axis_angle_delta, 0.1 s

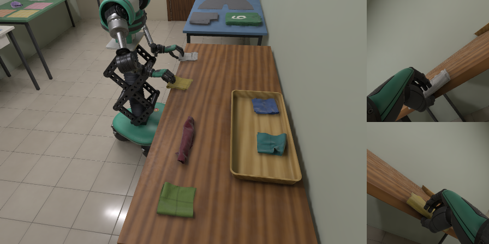R 317 -188 785, 68 -12 -72, 71 -12 69, 20, tips 15 29 125, 21 64 125, 4 64 125, -13 62 122, -28 67 109. L 325 176 786, 71 5 -70, -70 -4 -71, 20, tips 15 -28 124, 21 -62 125, 4 -64 125, -12 -62 122, -27 -64 109. Base. Camera 614 -1595 1680, -12 74 -66, 99 13 -3

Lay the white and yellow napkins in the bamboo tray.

right position: 0.1 0.0 0.3; rotation: 0.14 0.99 0.00 1.7; gripper: 1.2; thumb: 0.0 0.5 0.0; index: 0.0 -0.5 0.0; middle: 0.0 -0.5 0.0; ring: 0.0 -0.3 0.0; little: 0.0 -0.5 0.0
left position: 0.0 0.1 0.3; rotation: -0.14 0.99 0.00 2.6; gripper: 1.3; thumb: 0.0 -0.3 0.0; index: 0.0 0.4 0.0; middle: 0.0 0.5 0.0; ring: 0.0 0.3 0.0; little: 0.0 0.3 0.0
base: 0.0 0.0 0.0
